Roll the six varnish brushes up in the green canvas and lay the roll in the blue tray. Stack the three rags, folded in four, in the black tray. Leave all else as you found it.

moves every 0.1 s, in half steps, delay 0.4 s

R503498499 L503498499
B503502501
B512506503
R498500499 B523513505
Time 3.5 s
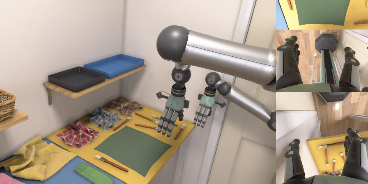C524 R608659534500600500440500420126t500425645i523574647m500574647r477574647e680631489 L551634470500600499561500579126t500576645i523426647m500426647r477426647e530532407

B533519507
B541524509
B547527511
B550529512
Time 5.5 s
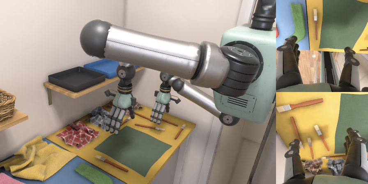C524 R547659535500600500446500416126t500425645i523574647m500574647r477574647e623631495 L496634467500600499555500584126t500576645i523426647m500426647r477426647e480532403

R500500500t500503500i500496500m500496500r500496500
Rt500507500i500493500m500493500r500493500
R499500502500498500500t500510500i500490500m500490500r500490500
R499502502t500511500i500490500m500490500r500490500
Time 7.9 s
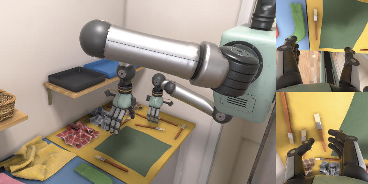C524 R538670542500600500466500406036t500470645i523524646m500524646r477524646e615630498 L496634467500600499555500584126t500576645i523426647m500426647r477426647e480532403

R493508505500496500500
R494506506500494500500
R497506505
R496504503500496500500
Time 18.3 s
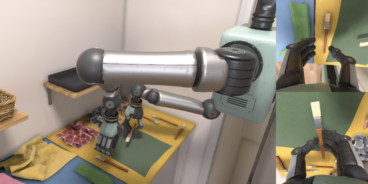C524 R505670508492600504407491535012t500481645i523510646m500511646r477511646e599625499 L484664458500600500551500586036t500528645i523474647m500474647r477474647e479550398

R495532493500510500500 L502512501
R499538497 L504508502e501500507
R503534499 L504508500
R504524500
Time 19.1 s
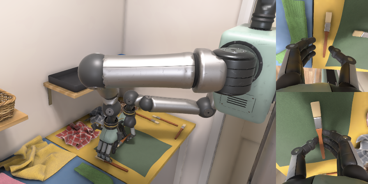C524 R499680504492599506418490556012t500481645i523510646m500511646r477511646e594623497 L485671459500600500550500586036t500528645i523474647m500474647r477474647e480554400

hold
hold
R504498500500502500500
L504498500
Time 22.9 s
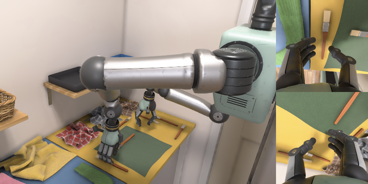C524 R527670532494600501401494489033t500473645i523525646m500525646r477525646e611629496 L486674460500600500550500587036t500528645i523474647m500474647r477474647e480556403

R548496546500466496500 L504504502
R548496546499466497500 L504502502
R548494546501466498500 L504502502
R548494546502466496500 L504504502
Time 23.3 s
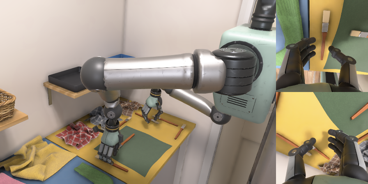C524 R537669543495600500407496463033t500473645i523525646m500525646r477525646e612629494 L486675461500600500550500587036t500528645i523474647m500474647r477474647e480557403

R548496546502466496500
R546496545501466498500 L504502500
R545498544501466498500 L504502502
R540504539501470498500
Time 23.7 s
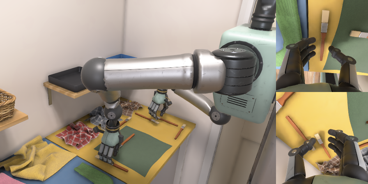C524 R548668554498600500420498440033t500473645i523525646m500525646r477525646e611629493 L486676461500600500550500587036t500528645i523474647m500474647r477474647e480557404

R531518530501478498500 L502500501
R519528519501488498500
R511528508501494498500 L503500499
R506522501
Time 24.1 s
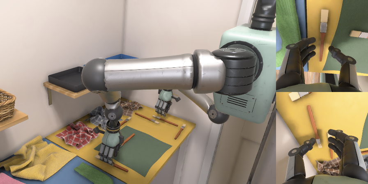C524 R557668564499600500438499422033t500473645i523525646m500525646r477525646e610629495 L487677462500600500550500587036t500528645i523474647m500474647r477474647e481558405

R503512499 L501500498
R501502498
hold
hold
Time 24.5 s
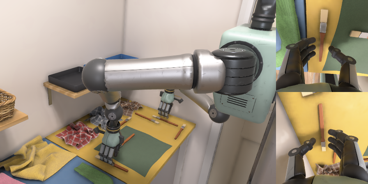C524 R560674566500600500443500418033t500473645i523525646m500525646r477525646e612629497 L487677462500600500550500587036t500528645i523474647m500474647r477474647e481558405

hold
hold
R501498498
R499498497
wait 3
R501510498 L501504498
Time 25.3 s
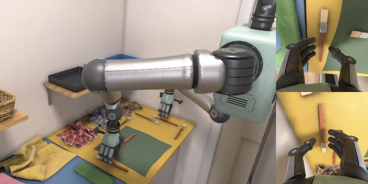C524 R559675566500600500443500418033t500473645i523525646m500525646r477525646e612629497 L487677462500600500550500587036t500528645i523474647m500474647r477474647e481558405

R499520497 L498512499
R500528496 L498518499
R500532496 L501520498
R501524498 L501516498
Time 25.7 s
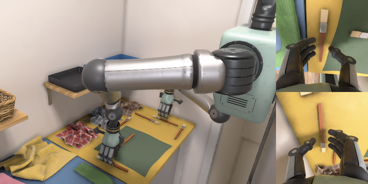C524 R559676566500600500443500418033t500473645i523525646m500525646r477525646e613629497 L487678462500600500550500587036t500528645i523474647m500474647r477474647e481559405

R501514498 L501510498
R501506498
hold
hold
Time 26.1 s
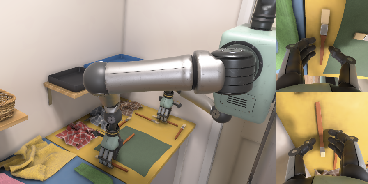C524 R559682565500600500443500418033t500473645i523525646m500525646r477525646e616630499 L486682462500600500550500587036t500528645i523474647m500474647r477474647e481561406

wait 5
Rt500503500i500497500m500497500r500497500 Lt500496500i500503500m500503500r500503500
Rt500505500i500496500m500496500r500496500 Lt500495500i500505500m500505500r500505500
Ri500496500m500496500r500496500 Lt500495500
Rt500505500i500496500m500496500r500496500 Lt500495500i500505500m500505500r500505500
Rt500505500i500496500m500496500r500496500 Lt500495500i500505500m500505500r500505500
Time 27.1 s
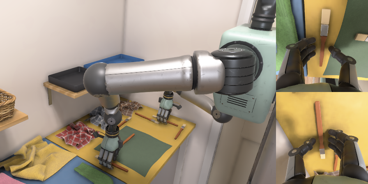C524 R559683565500600500443500418033t500474645i523525646m500524646r477525646e616630499 L486683462500600500550500587035t500527645i523475647m500475647r477475647e481562406

Rt500505500i500496500m500496500r500496500 Lt500495500i500505500m500505500r500505500
Rt500505500i500496500m500496500r500496500 Lt500495500i500505500m500505500r500505500
Rt500505500i500496500m500496500r500496500 Lt500495500i500505500m500505500r500505500
Rt500505500i500496500m500496500r500496500 Lt500495500i500505500m500505500r500505500
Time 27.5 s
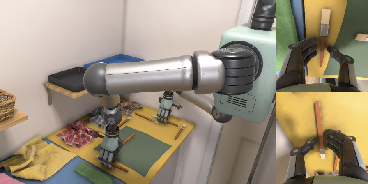C524 R559683565500600500443500418024t500478645i523521646m500520646r477520646e616630499 L486683462500600500550500587025t500522645i523480647m500480647r477480647e481562406

Rt500505500i500496500m500496500r500496500 Lt500495500i500505500m500505500r500505500
Rt500501500i500496500m500495500r500495500 Lt500500499i500500499m500501500r500505500
Rt500502499i500500499m500499500r500499500 Lt500497498i500502499m500501499r500501499
Rt500505498i500499499m500498499r500499499 Lt500493497i500503498m500503498r500502498
